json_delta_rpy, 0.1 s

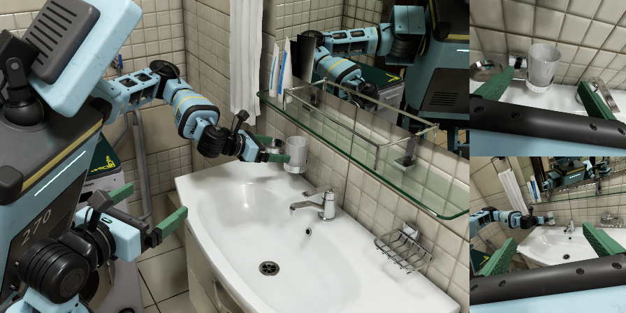R 399 -76 1183, 26 96 -7, 96 -26 -3, 110. L 499 509 982, 75 58 -32, 61 -79 -1, 106. Camera 718 -657 1656, -25 82 -51, 96 28 0

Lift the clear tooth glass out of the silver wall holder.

{"left": {"position": {"x": 6.0, "y": 6.4, "z": -3.2}, "grip": 0.89}}
